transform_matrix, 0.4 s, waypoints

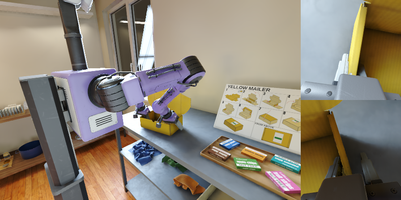R 521 -135 30, 55 -18 -82, 1 -98 21, 43. L 476 115 24, 41 6 -91, 15 -99 0, 14. Base. Camera -154 -670 469, 63 73 -27, 74 -67 -8
right matrix: 0.836 0.005 0.548 0.521 0.122 -0.977 -0.176 -0.135 0.534 0.214 -0.818 0.030; gripper: 0.043
left matrix: 0.898 0.155 0.411 0.476 0.142 -0.988 0.063 0.115 0.416 0.002 -0.910 0.024; gripper: 0.014
base: 0.000 0.000 0.000

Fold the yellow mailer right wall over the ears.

right matrix: 0.855 0.072 0.514 0.521 0.137 -0.986 -0.090 -0.131 0.501 0.148 -0.853 0.034; gripper: 0.033
left matrix: 0.896 0.142 0.421 0.477 0.131 -0.990 0.056 0.118 0.425 0.005 -0.905 0.018; gripper: 0.012
base: 0.000 0.000 0.001
